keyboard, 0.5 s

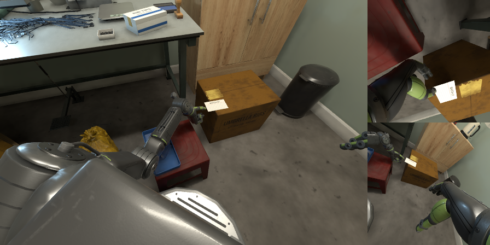R 372 296 96, -1 100 0, 6 0 100, 96, tips 15 -12 123, 21 106 124, 4 106 125, -13 107 122, -28 104 102. L 108 637 551, 80 29 52, 25 -96 16, 31, tips 15 -24 125, 23 -70 125, 6 -70 125, -10 -40 66, -22 -40 59. Camera 982, 0 80 60, 100 0 0

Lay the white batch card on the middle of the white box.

L> d6 w4 x1
